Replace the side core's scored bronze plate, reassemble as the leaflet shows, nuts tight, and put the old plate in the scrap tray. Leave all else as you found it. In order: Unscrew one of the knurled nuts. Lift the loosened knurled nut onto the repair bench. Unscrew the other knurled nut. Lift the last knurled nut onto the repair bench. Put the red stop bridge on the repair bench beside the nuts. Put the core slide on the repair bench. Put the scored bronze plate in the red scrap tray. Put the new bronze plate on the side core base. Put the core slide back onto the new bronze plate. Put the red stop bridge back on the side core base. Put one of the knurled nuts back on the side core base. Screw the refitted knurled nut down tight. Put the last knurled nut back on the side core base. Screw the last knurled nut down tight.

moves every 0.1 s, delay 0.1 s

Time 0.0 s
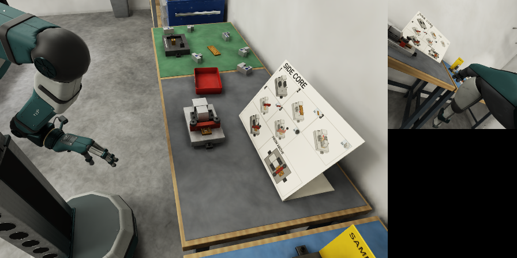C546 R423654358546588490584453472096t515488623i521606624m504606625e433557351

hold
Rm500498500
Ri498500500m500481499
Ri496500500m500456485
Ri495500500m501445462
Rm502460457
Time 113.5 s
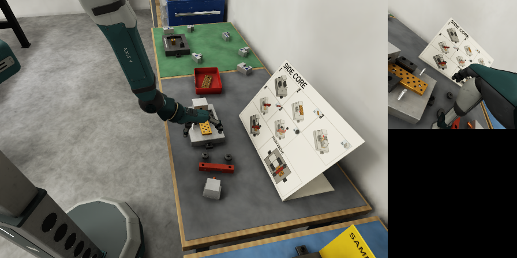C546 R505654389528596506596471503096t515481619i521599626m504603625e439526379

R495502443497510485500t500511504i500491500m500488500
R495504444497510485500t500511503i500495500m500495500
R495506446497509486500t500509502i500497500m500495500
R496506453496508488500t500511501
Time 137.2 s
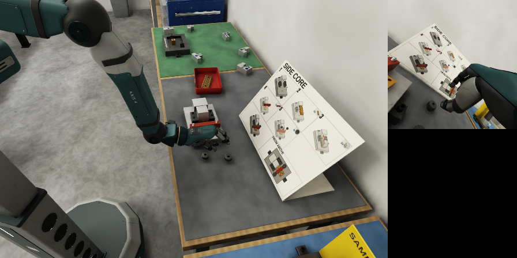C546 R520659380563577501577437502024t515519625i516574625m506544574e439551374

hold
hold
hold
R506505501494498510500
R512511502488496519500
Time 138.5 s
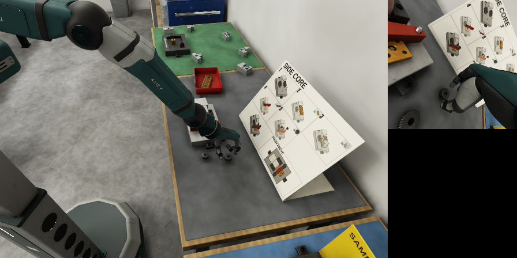C546 R529672380510597477594499535025t515519625i516574625m506544574e439554376

R500508500
R500503501500500500500
hold
hold
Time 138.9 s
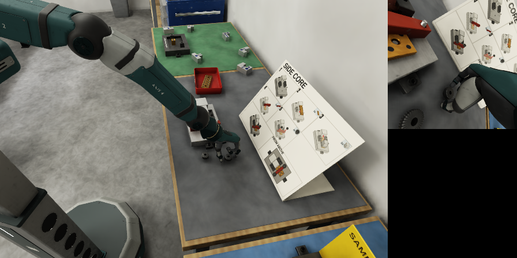C546 R529676380509597477594500535025t515519625i516574625m506544574e438560376

Rt500507500i499496500
hold
Rt500507500i500495500
Rt500506500i500495500
Rt500505500i500495500
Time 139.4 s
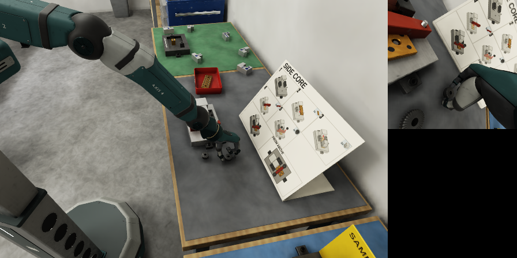C546 R529676380509597477594500535016t515525625i515570625m506543574e438560376

Rt500505500i500495500
Rt500502499i500498499
Rt501507498i501493498m500500499
Rt501512496i502489497m500500497
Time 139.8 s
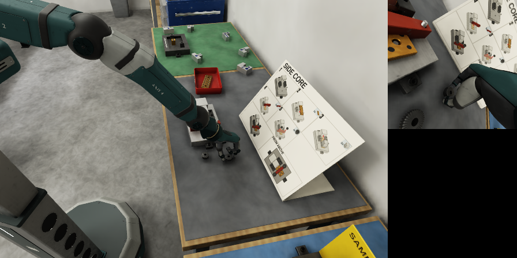C546 R529675380509597477594500535012t515528625i515567626m506543574e438560376

Rt501513496i502487497
R499497500m500500497
R499485502m500500497
R498472507500499500500m500500497
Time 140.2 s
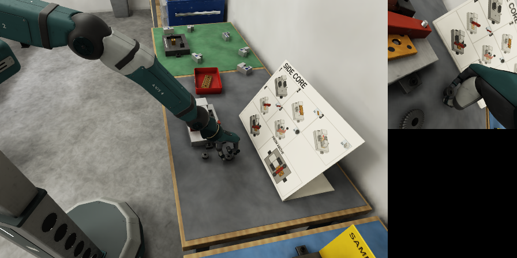C546 R528675380509597477594500535010t515530624i516567625m506544571e438559376

R496463520500497500500m500500497
R491463534500494500500
R488468545500492500500m500500497
R486477552500491501500
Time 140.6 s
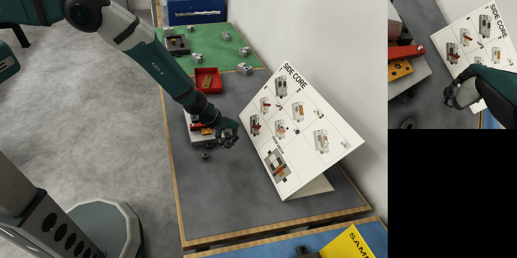C546 R527662388510597477592499540010t515530624i516567625m506544567e440543380

R486486553500491501500m500500497
R487493550500492501500
R490501541500493501500
R493507529500495500500m500501499
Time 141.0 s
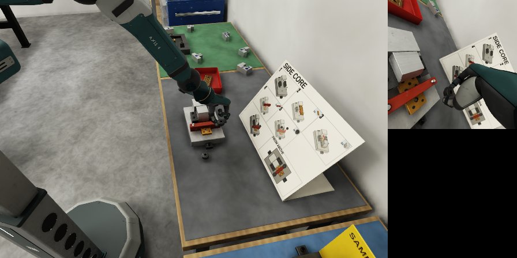C546 R521655409513597479586500551010t515530624i516567625m506544564e438534391

R495507516
hold
hold
hold
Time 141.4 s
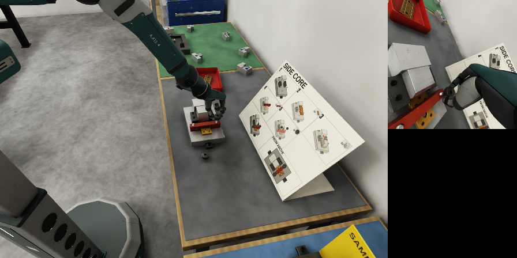C546 R519657417514597479584500555011t515530624i516567625m506545563e437536394

R500500501
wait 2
R500499500500500500500
R500500500
R499503500
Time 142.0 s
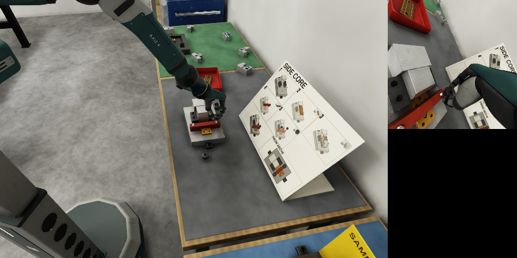C546 R519657417514597479584500555011t515530624i516567625m506545563e437536395

R499505499
R499505499
R500504500
R500504500
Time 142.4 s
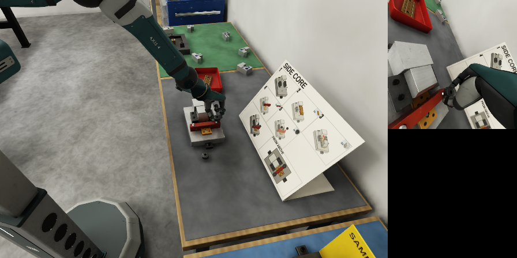C546 R519659417513597479584500555011t515530624i516567625m506545563e437537395

R500504500501502501500
R500502499506509503500
R501500498511517506500
R502500497514521507500
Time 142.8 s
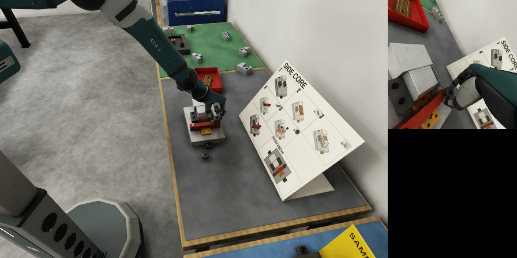C546 R519660417509598484588500547011t514530624i516566625m506545563e438539394

R501500497515523506500
R500500497516523504500
R500501497516523503500
R500501497516522502500
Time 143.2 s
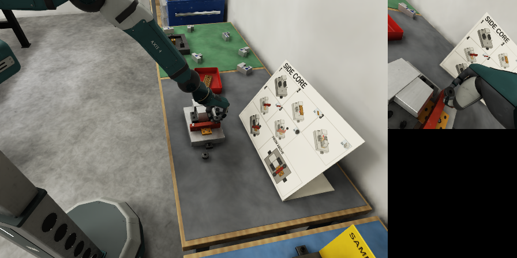C546 R519660416499600506599500516011t514530624i516566625m506545563e438539392

R499501497516522500500
R498501497517521499500t503512497
R498501497518521498500
R498502497518520496500
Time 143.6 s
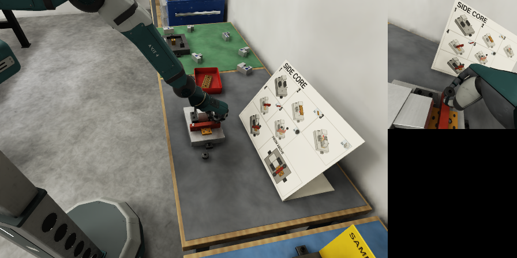C546 R519661416505596529599500485011t514530624i516566625m506545563e438539391

R497502497518518495500
R498501498512511497500
R499501499504504499500
hold
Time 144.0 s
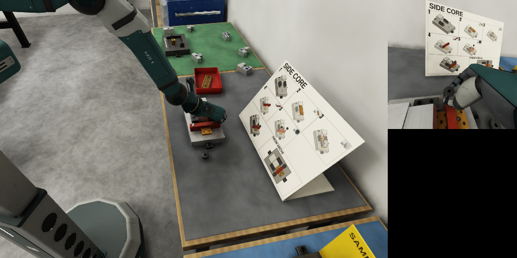C546 R519661416517587546593500464011t515530624i516567625m506545563e438540390

R500500500500500500500
Rt502509498i501490497
Rt501503499i500497499
Rt500499500i500501500
Rt500497500i500503500
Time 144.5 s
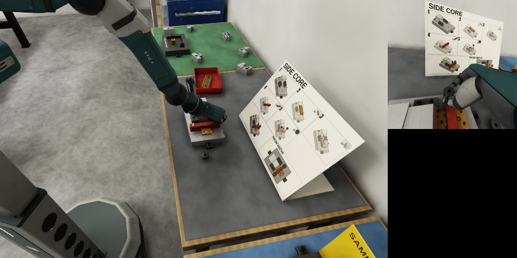C546 R519661416517587546593500464013t515528624i515568625m506545563e438540390

Rt500495500i500505500
Rt500487500i500511500m500499505
Rt500490500i500508500m500500506
Ri500504500m500500506
Rm500500506
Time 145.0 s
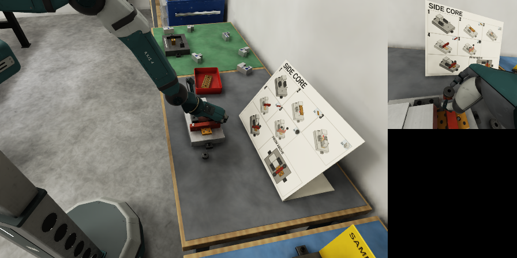C546 R519661416517587546593500464027t515518624i515577625m506544567e438540390

Rm500499505
R500500501498498500500
R502499502491491503500
R503497503483483505500
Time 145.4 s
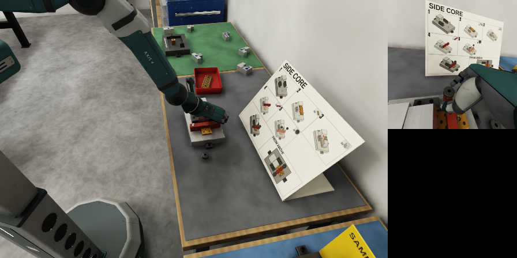C546 R519661416517588545594500465029t515516624i515577625m506543574e438540390

R503497503478477504500
R502498503478474503500
R501499504479474501500
R501499504481475500500
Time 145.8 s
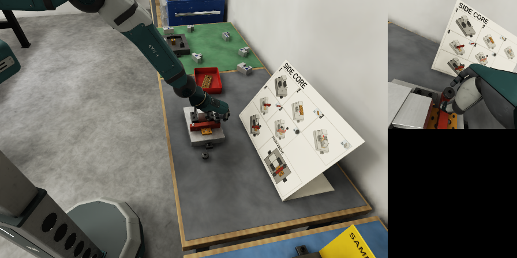C546 R519661416502598521600499495029t515516624i515577625m506543574e438539391

R500499502488484499500
R500499501
R500499501499499500500
hold
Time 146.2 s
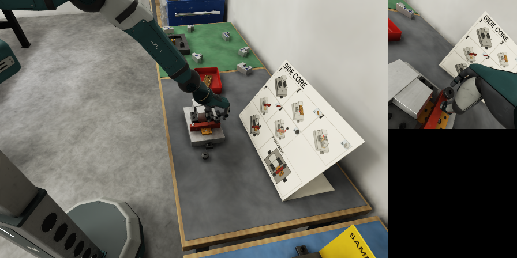C546 R519660416500600504598500519029t515516624i515577625m506543574e438539392

R500500500
R498500499
R490500492
R483500486
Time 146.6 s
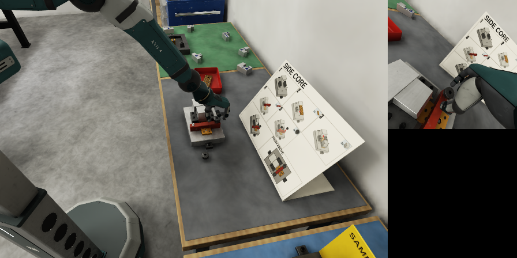C546 R519660416499600503598500519029t515516624i515577625m506543574e438539392

R482500486499500500500
R486500490499500500500
R486501496i500494500
R486501502i501492500
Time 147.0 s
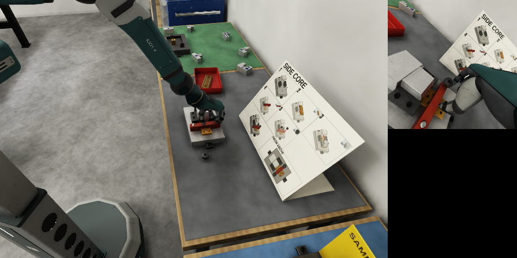C546 R513660411500600502598500519032t515516624i515583626m506543574e438534391

R487501508501500501500i501492499
R490501514i502492499
R495501518502499501500
R501501520i502500501
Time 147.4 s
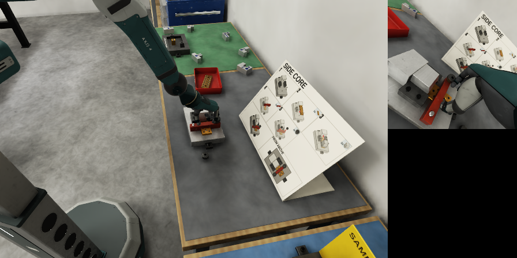C546 R508660412499600504598500518027t515516624i514573624m506543574e438532392

R507501516501499500500
R511501511501500500500i501506501
R513501505i500508501
R513501499i499510501
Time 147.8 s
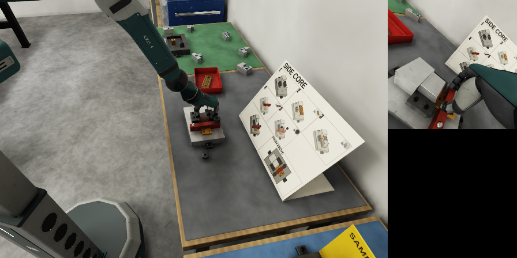C546 R510660419499600505598500519025t515516624i517569625m506543574e437533394

R512500493499500500500i499511501
R510500488498500500500i498509501
R506500483i498507500
R500501480498501500500i498501500
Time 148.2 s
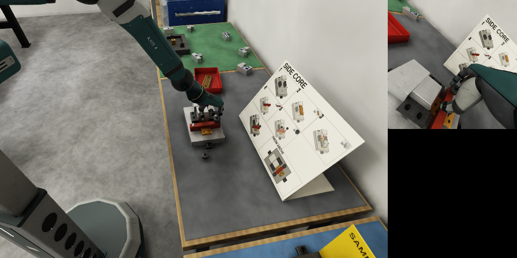C546 R514660418499600504598500519031t515516624i517581626m506543574e438536394

R494501485i498497499
R491500490i498494500
R488500496i499492500
R487500501i500491500
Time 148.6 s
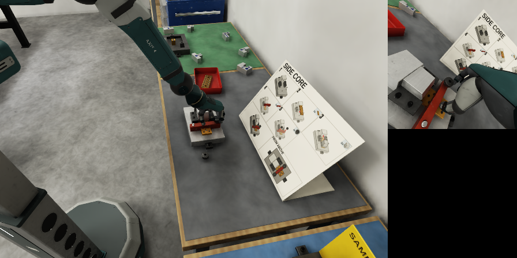C546 R513661411499600502598500518033t515516624i514585625m506543574e438534391

R488500508501499500500i501492499
R490501514501499500500i502491499
R495501519502499500500i502493500
R501501521
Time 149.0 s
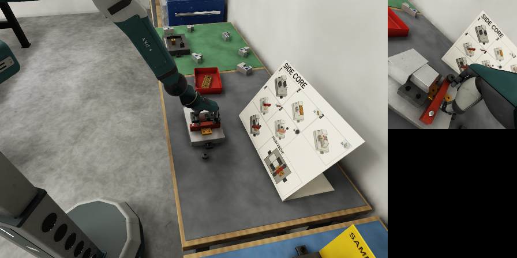C546 R508660412499600504598500518027t515516624i514574625m506543574e438532392

R507501517501499501500i501503501
R511501510501500501500i501506501
R513500504i500508501
R513500499500500500500i500510501
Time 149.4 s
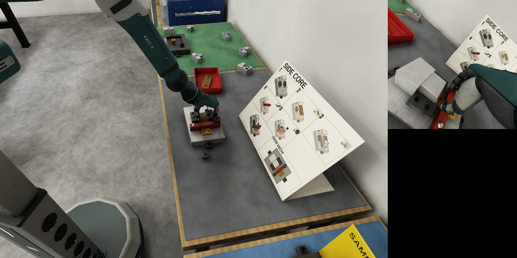C546 R510661419499600505598500519025t515516624i516569625m506543574e437534395

R513500493499500499500i499511501
R510500487498500499500i498509500
R506500482i498507500
R500500481498501500500
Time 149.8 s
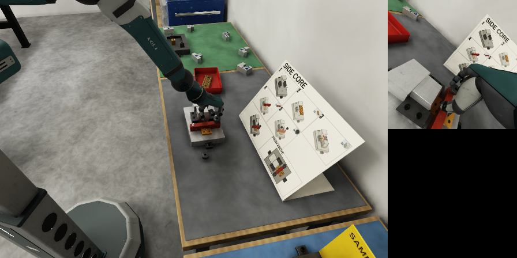C546 R514661418500600504598500519031t515516624i517581626m506543574e438536393

R495500486i498496499
R491500491i498493499
R488501496i499492499
R487500501i500491500
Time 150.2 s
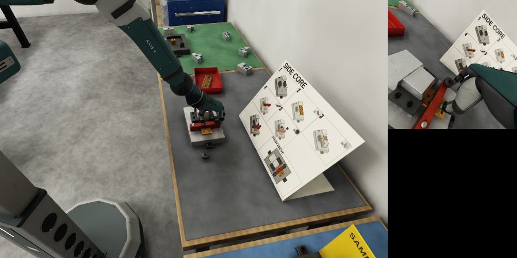C546 R513661411500600502598500518032t515516624i514584625m506543574e438534391

R487500508501500500500i501491500
R489500514i502492500
R495501519501499501500i502494500
R502501520501499501500i502498501
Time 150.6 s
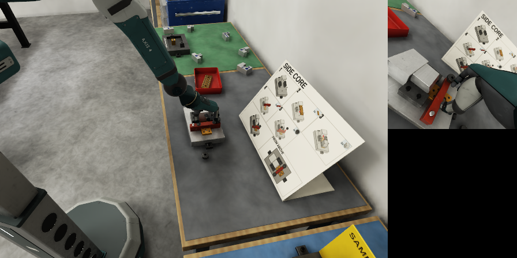C546 R508661412500600504598500518028t515516624i514575625m506543574e438532392

R507501516i501502501
R511501510501500500500i500506501
R513500505i500507501
R515500500500500500500i499510501
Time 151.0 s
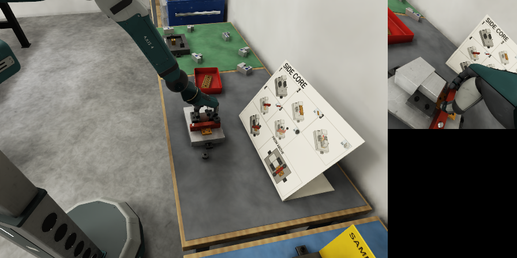C546 R510661419499600505598500519024t515516624i516568625m506543574e437534395

R522501495499500500500i499511501
R525501491498500500500i498510500
R519500490i498508500
R507499496i499500500
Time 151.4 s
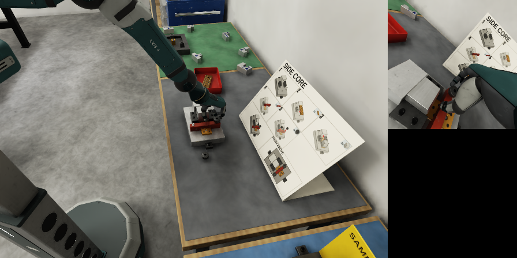C546 R517661418499600504598501519029t515516624i516579626m506543574e438539393

Ri500497500
hold
hold
Ri500499500
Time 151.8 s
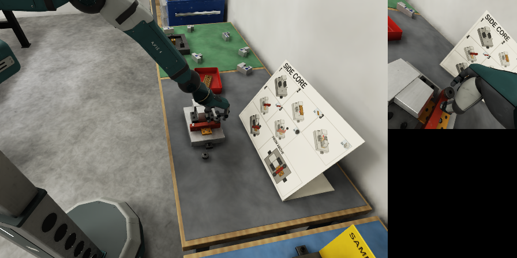C546 R519661416499600503598500519029t515516624i515578626m506543574e438540392

R495500499
R487500498
R485499495500500499500
R491500490
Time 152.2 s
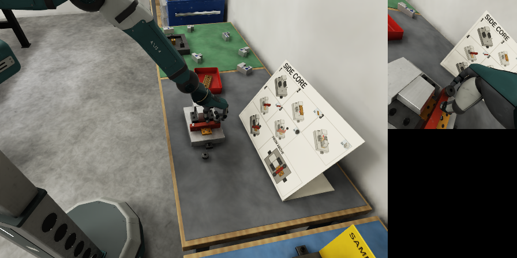C546 R517661416499600504598500519029t515516624i515577626m506543574e438538392

R494501487499500500500
R491501488i500493499
R488500492i500492499
R486501498i501491499
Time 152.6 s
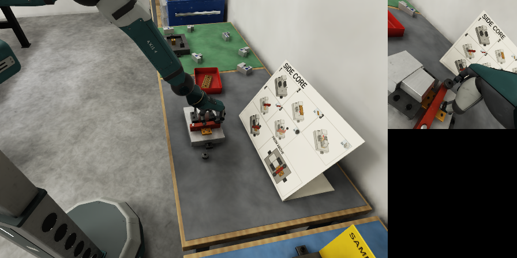C546 R514661412500600503598499519032t515516624i514583626m506543574e438535391

R486501505i502491499
R488500511501500501500i502492500
R493500515502500501500
R498501518i502499501
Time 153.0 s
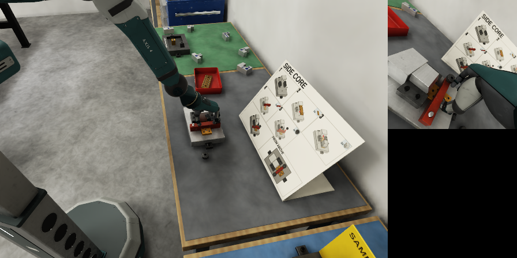C546 R508661413500600504598500518026t515516624i515572624m506543574e438532392

R504502517501499500500
R509501514i501505501
R512501508i500508501
R513501502i499510501
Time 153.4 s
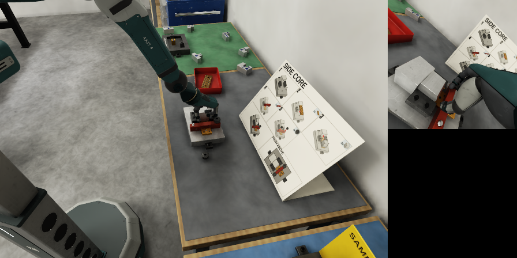C546 R509661418500600505598499519024t515516624i517568625m506543574e437534394

R512501496i499511501
R510501490499500500500i498510500
R507500485498500500500i498508500
R503500481i498504500
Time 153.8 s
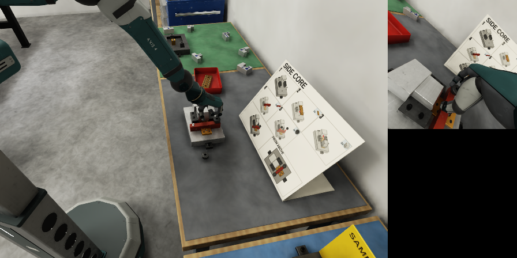C546 R514661419500600504598499519029t515516624i517579626m506543574e438537394

R498500483499501500500i497498500
R493500487499501500500i498495500
R489500492i499493500
R487501498i500492500
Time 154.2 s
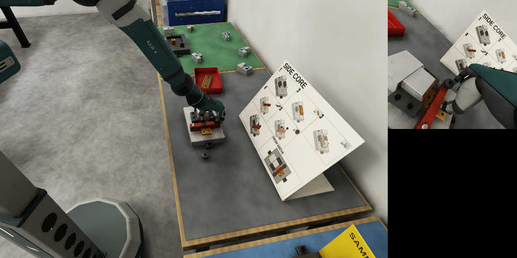C546 R514661412500600503598500519033t515516624i514584625m506543574e438535391

R488501504501500500500i501492500
R489500511i502491500
R491500517501499501500i503491500
R496501522501498501500i503493499
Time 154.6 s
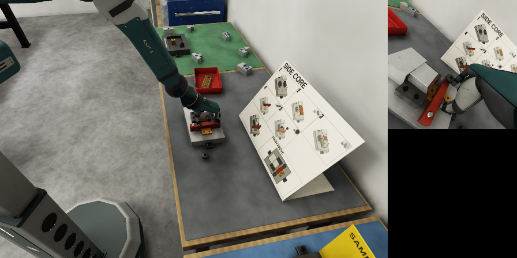C546 R509661411500600504598499517030t515516624i513579625m506543574e438533391

R504501521501499500500i502499500
R509502515i501504500
R512501507i500505501
R513499501i499508501
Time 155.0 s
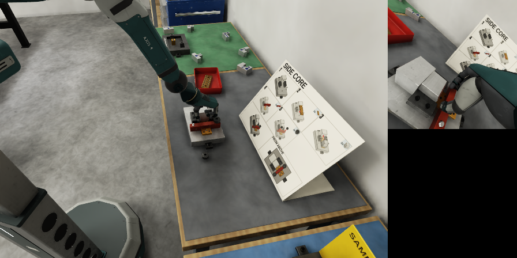C546 R509662419499600506598500519025t515516624i516569624m506543574e437534395

R512499496499500500500i499508501
R510500490i499508501
R513500488499501500500i498508500
R518500491i498505500
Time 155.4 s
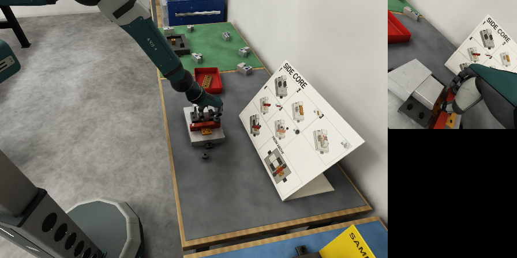C546 R513661419499600504598500519028t515516624i518577626m506543574e438537394

R517500496498498499500i497501500
R508500502494492497500i499498500
R501500503492488496500i500496500
R499500502491487496500
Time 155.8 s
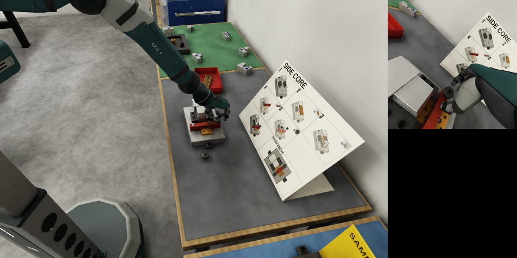C546 R519662416501600500597499523031t515516624i515581626m506543574e438541393

R499500501491487497500
R499500502491487497500
R499500502491487496500
R499500502491487496500
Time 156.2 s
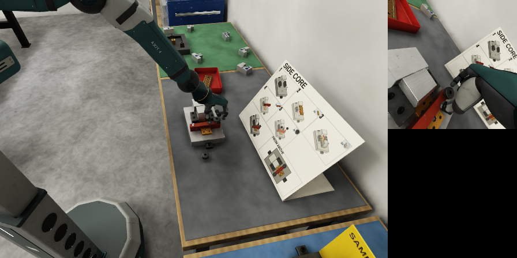C546 R519662417507599488591499542029t515516624i515577626m506543574e438540394

R499500501493490497500
R500500500496495499500
R500500500
R500500500500500500500
